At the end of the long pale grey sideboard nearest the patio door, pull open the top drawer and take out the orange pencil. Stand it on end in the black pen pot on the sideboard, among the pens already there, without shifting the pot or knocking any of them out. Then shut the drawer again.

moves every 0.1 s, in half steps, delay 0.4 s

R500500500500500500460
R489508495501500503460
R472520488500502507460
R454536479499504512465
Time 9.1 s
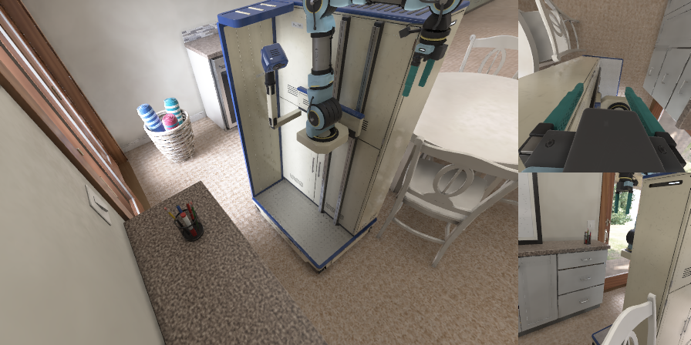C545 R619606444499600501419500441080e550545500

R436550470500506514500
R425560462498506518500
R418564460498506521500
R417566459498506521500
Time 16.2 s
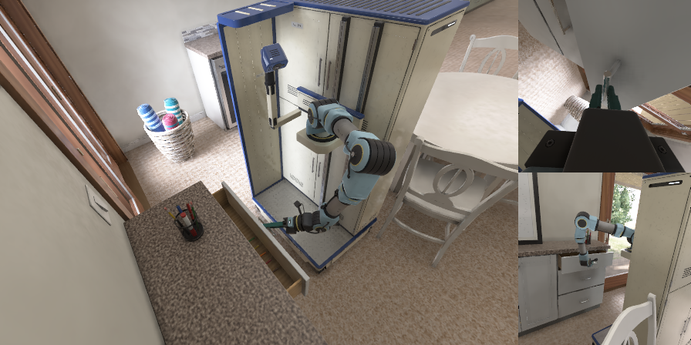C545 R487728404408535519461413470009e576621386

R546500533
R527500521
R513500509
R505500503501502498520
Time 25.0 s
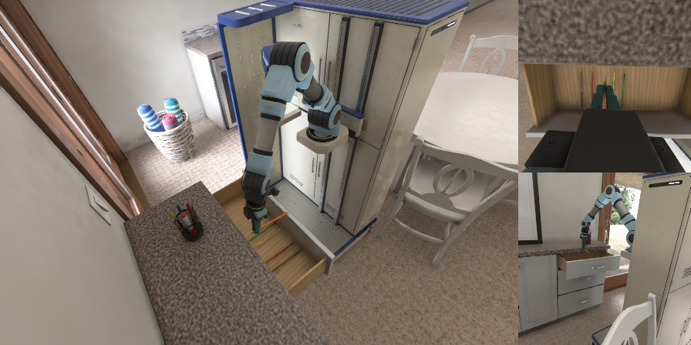C545 R478690375484598493448498585006e521563434

R474402507494514537500
R473402508494514537500
R471402507494514537500
R469406506493514536500
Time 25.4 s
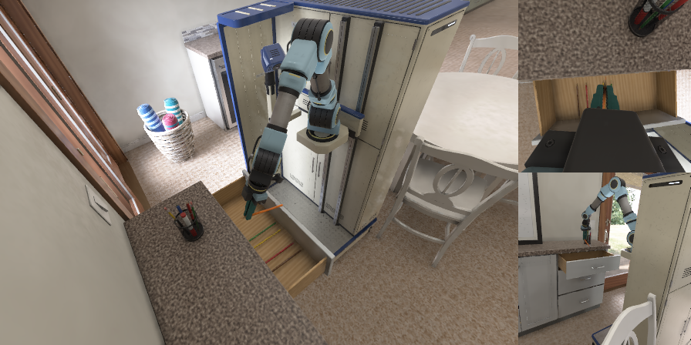C545 R472668377459591492458489590006e538554441

R466414504494514534500
R463422502496514536500e515498503
R462430499494514537500
R460436499494514537500
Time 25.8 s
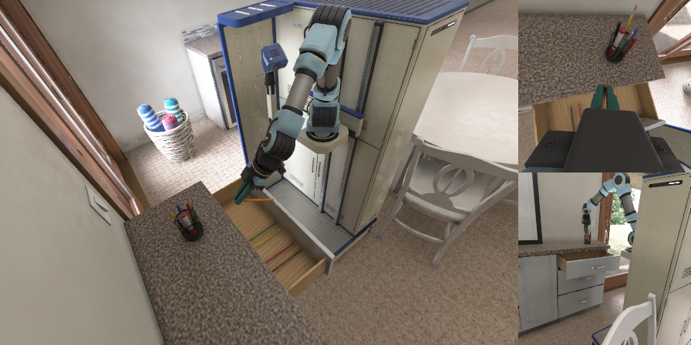C545 R466647378436576493471484594006e548550446

R458442498494514537500
R455446496493514536500
R455450496493514536500
R453456495494514537500
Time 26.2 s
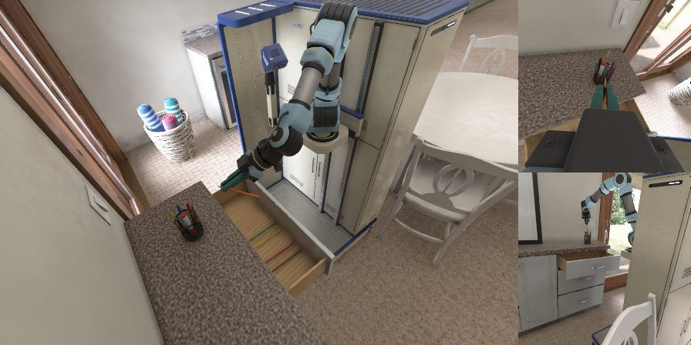C545 R458632379418557499486481597006e551550445

R451460494494514537500
R450462493494514537500
R450466493496514536500
R450470493494512534500
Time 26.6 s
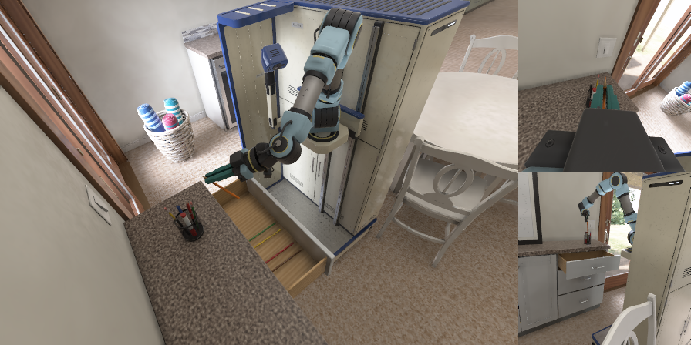C545 R448621378406533506501484599006e552554437

R450472493494512534500
R452476492494512534500
R458482491494510530500
R467486495497508522500
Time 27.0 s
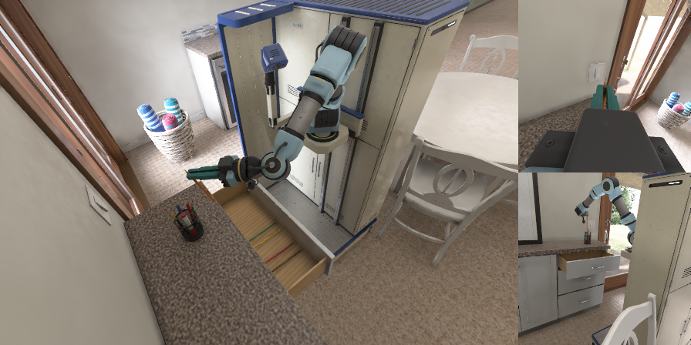C545 R438615376402511514513489599006e552560426

R479490498497506515500
R490494501
hold
hold
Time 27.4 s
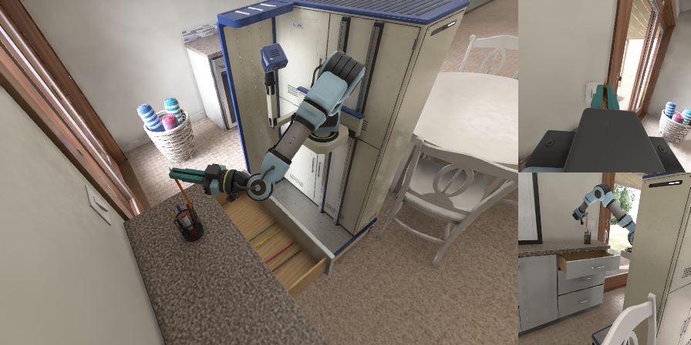C545 R428610374403487523523497597006e548574411

hold
R498520499502500501500
R496542499503502499500
R497556501e488526478
R499562502e488528478
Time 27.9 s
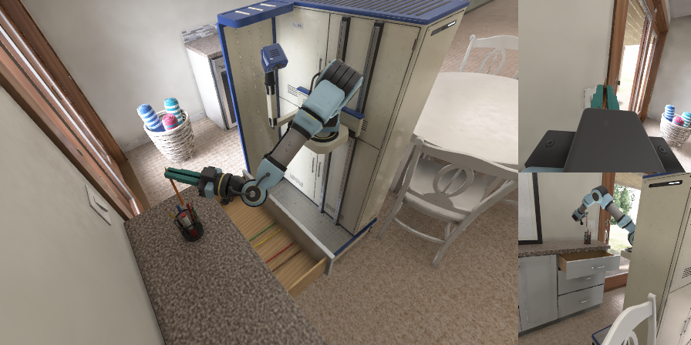C545 R427609374404484524525499597006e547575409

R499568502
R498570503
R498568503
R498568503
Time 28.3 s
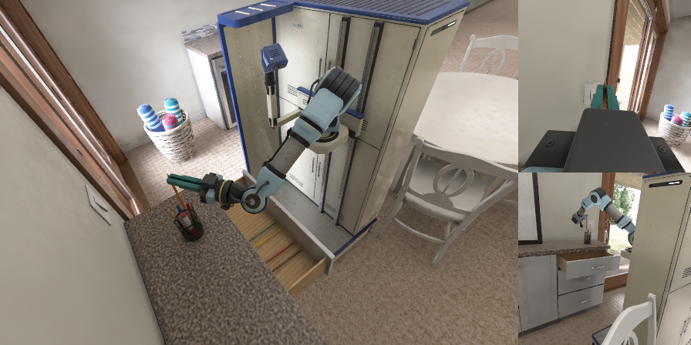C545 R426617374404484525525497597006e546579406

R499568504
R499568504
R501566503
R499562502e486538481
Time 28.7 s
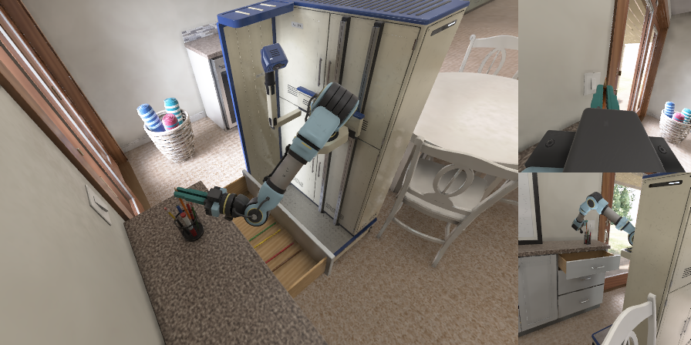C545 R426633374404484524525497597006e544590399

R499550502
R498536503
R501526503
R501518503
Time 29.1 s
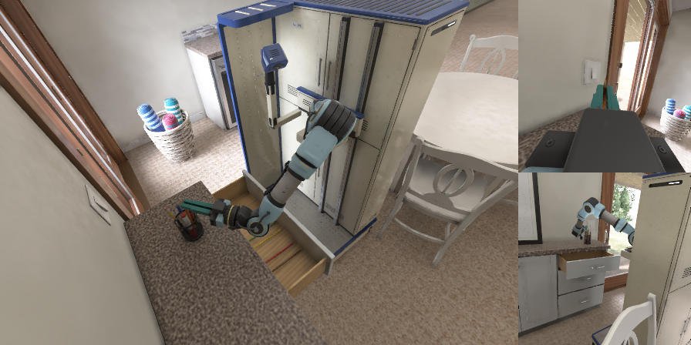C545 R425648374404484525525497597006e542599394

R500510500
hold
hold
hold
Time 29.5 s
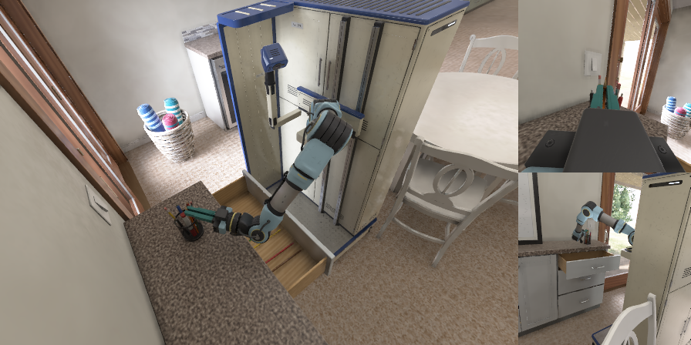C545 R425655374404484525525497597006e540603392

R500498500
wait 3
R501498503500500500510
R501498503500500500507
hold
hold
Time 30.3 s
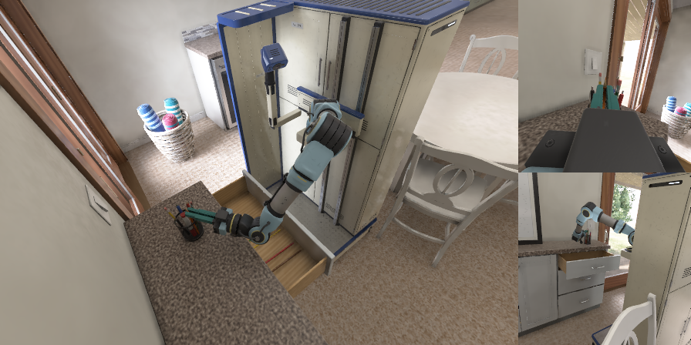C545 R425656374404484524525497597006e540604392

R507496500
R525492495
R542488492
R553484489
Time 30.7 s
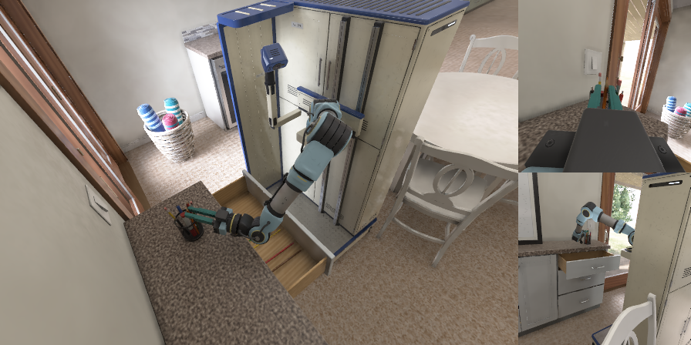C545 R425656374404484524525497597013e540604392

R559484494501500498500
R565494503502500494500
R570510518505500489500
R574530533507498483500
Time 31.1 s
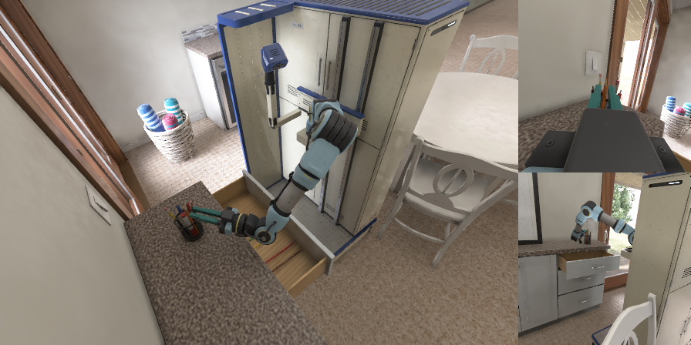C545 R431655373404484524525497597013e544602392

R579542543507498478500e532458524
R580548549508498477500
R579550550508498477500
R584550551509498475500
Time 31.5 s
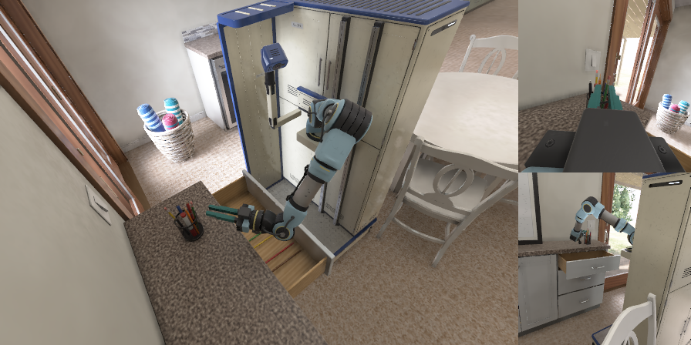C545 R448657375403491523523492597013e555593395

R584550551509498475500
R584550551508498477500
R582550550508498477500e520476521
R582550550509498475500e516478520
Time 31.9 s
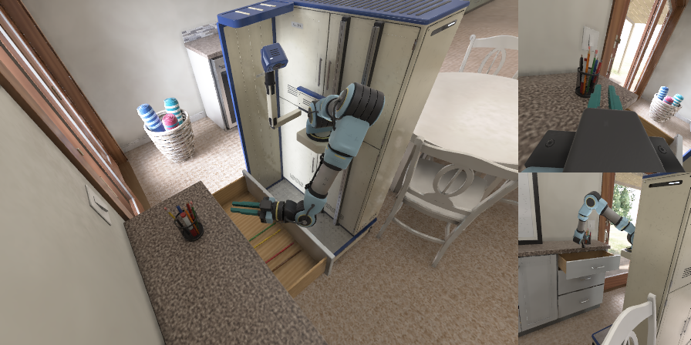C545 R465667386402507520519482597013e562585401

R584550551509498475500e519482518
R584552551511498476500e522486514
R584552551509498475500e518492512
R582556550509498475500
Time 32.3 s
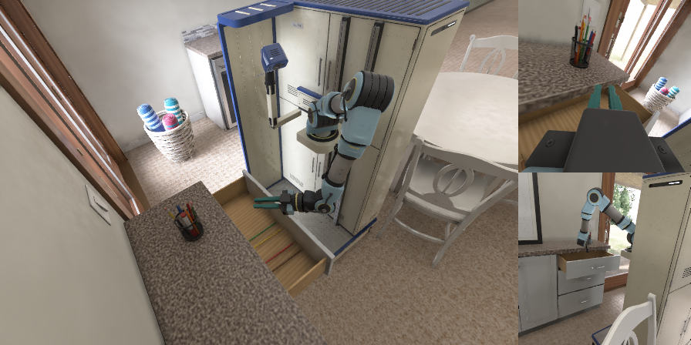C545 R483678396404522519512473595013e567580405

R577562547509498475500
R567576540508498477500
R551586532507498478500
R534588520508498481500e502552461
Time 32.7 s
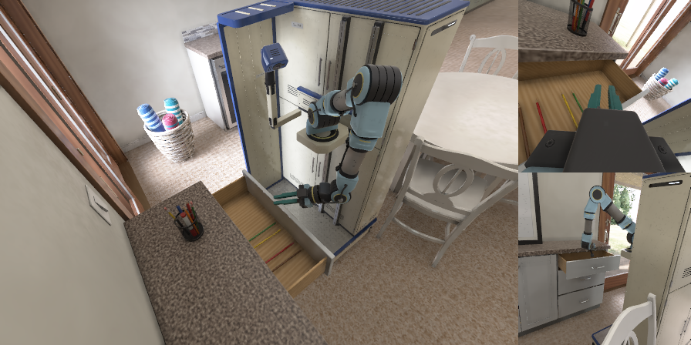C545 R501690407409537519504465593013e572578407

R519578511506500484500
R507556504504500491500
R503534502502500494500
R501514503
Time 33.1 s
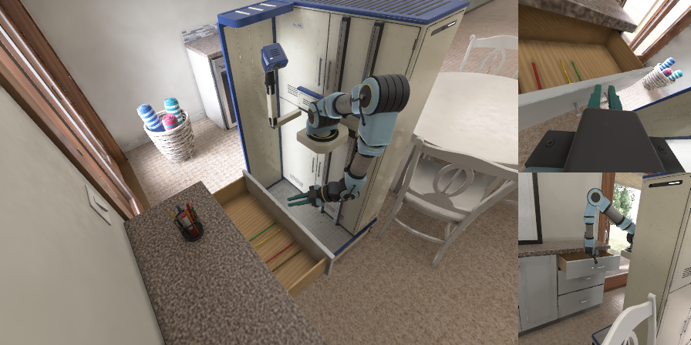C545 R513707413415550519497459591013e576586402

hold
hold
R500500500
R495500497
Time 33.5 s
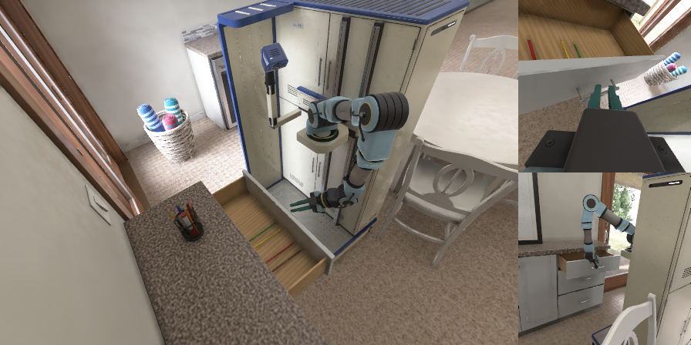C545 R514716414418553520495457590013e576593398

R484498487
R474498481
R469500477
R462498475
R448498463499500502500e462504492
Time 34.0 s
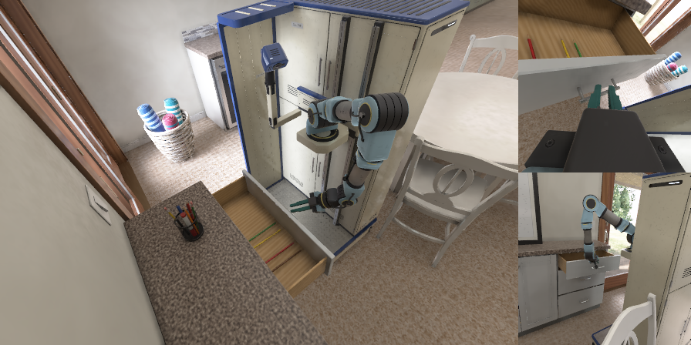C545 R513716413418553520495458590013e575593397

R435498454
R423498446
R419498441
R416498439
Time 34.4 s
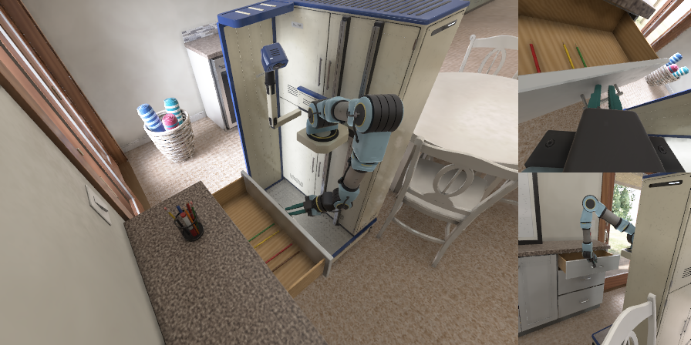C545 R506716408418554520495457590012e569593396

R417498440e445514492
R417498440e442516493
R422498443
R430498451
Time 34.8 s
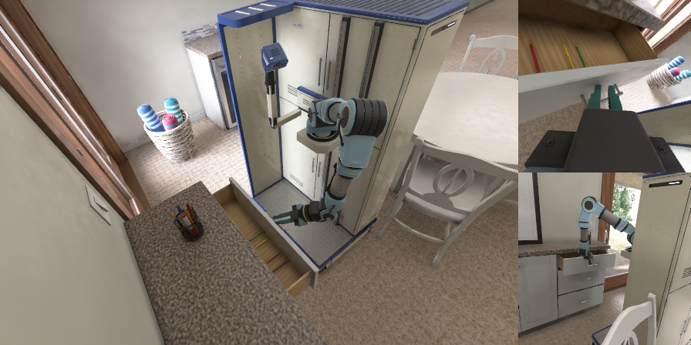C545 R490716396418553521495457590013e559595394

R443498460
R458498470
R470498480
R482498488
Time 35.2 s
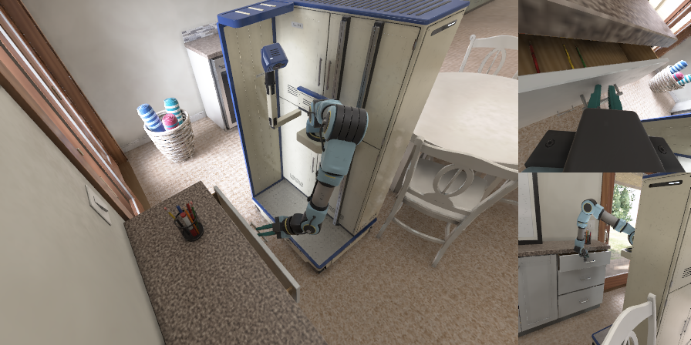C545 R473716384418553521495457590013e548599393

R490498493
R492498497
R492498497
R492498497
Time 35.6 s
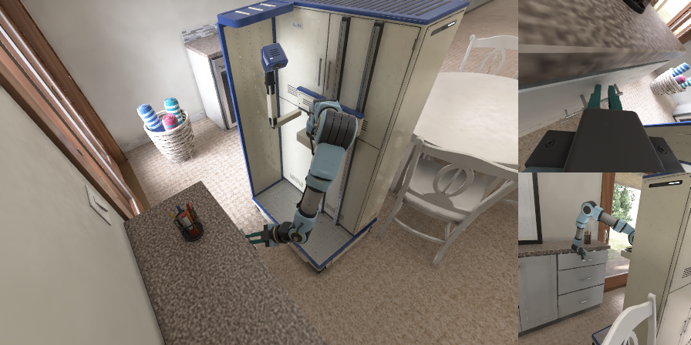C545 R465716378418553521495457590013e544601392

R494498498
R494498498
R494498498
hold
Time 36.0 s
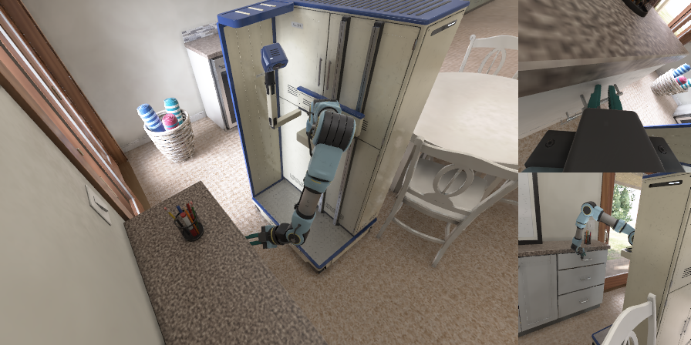C545 R464716377418553520495458590013e543601392

hold
R511488509499500502540
R527474521499500502540e514472512
R549462535500500500540
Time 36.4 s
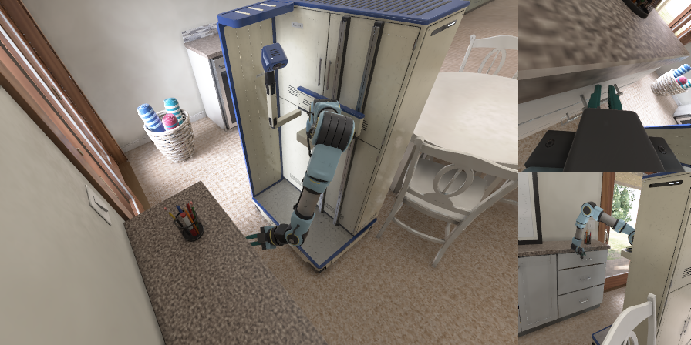C545 R463716377418554520495457590012e543602392

R560454547500500500540
R566452549500500500540
R561454545500502500538
R546466535
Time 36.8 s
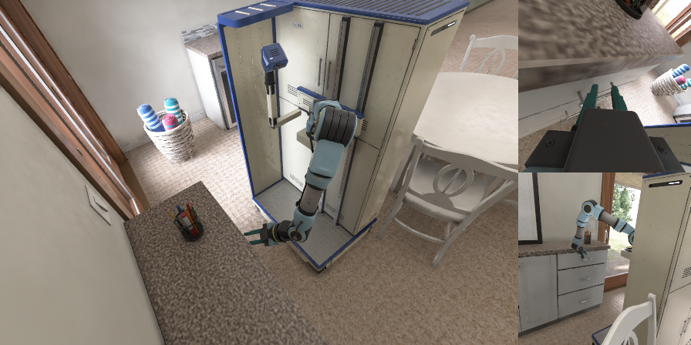C545 R468711381418553520495458590033e546596395

R532476524
R516488513
hold
hold
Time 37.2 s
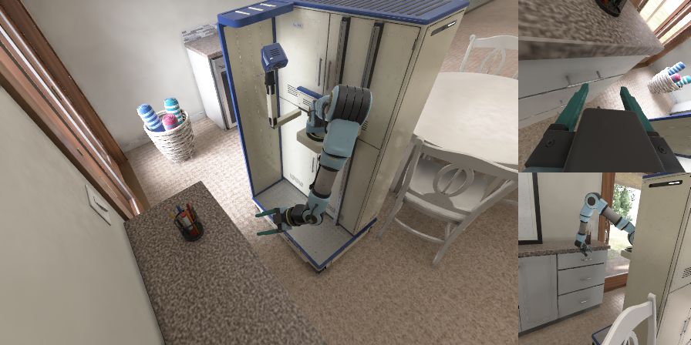C545 R481702390418553520495458591069e554585401

hold
hold
hold
hold
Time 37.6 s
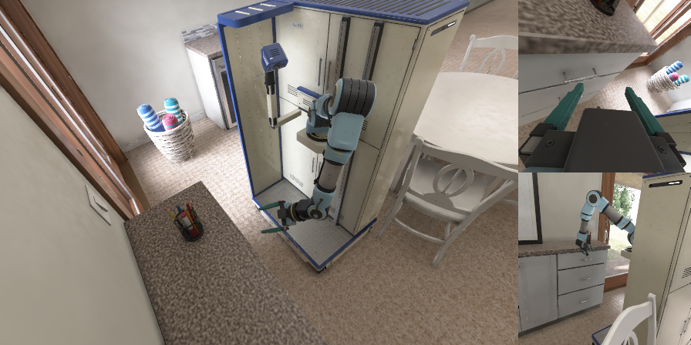C545 R483701391418553520495458591080e555583402

hold
hold
hold
hold
